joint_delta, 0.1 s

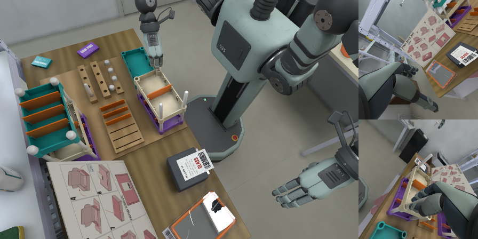R joints 144 52 55 130 37 -25 -68, 374 -111 985, -5 1 -100, 35 94 -1, 4, tips 13 30 105, 17 47 106, 3 48 104, -10 41 102. L joints 160 -3 -86 109 -76 -30 -18, 341 446 1118, 0 0 -100, -100 0 0, 81, tips 13 10 103, 18 -89 104, 3 -89 105, -11 -90 102. Torso joints 650. Base. Camera 631 345 1576, -30 -33 -90, -84 54 8

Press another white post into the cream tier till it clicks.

R492497497500495509497496t500511496i499492498m500496498r500500500 B500500500
